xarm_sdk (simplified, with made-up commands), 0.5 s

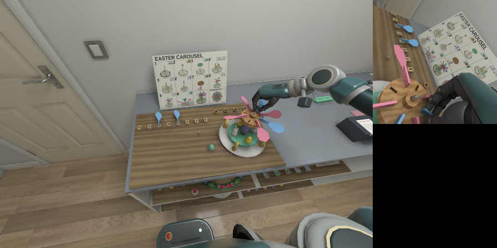R 495 -385 195, 9 2 -100, 72 69 8, 3, tips 15 38 125, 24 56 126, 7 55 127, -10 42 58, -22 41 52. Base. Camera 127 -17 617, 61 -9 -78, -15 -99 0
arm.set_servo_cartesian([494.9, -385.4, 194.7, 175.4, 2.9, 133.7])
arm.set_gripper_position(23)
arm.move_thumb(14.9, 37.8, 125.2)
arm.move_index(24.1, 55.8, 125.8)
arm.move_middle(6.7, 55.0, 126.6)
arm.move_ring(-10.4, 41.9, 57.5)
arm.move_little(-21.6, 41.0, 52.4)
base.move(0.0, 0.0, 0.0)

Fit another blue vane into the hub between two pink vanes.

arm.set_servo_cartesian([495.2, -385.5, 194.8, 175.4, 2.9, 133.7])
arm.set_gripper_position(147)
arm.move_thumb(14.9, 31.4, 124.2)
arm.move_index(24.1, 62.8, 125.3)
arm.move_middle(6.8, 63.0, 125.7)
arm.move_ring(-10.4, 41.4, 61.3)
arm.move_little(-21.5, 41.0, 54.9)
base.move(-0.2, 0.0, 0.0)
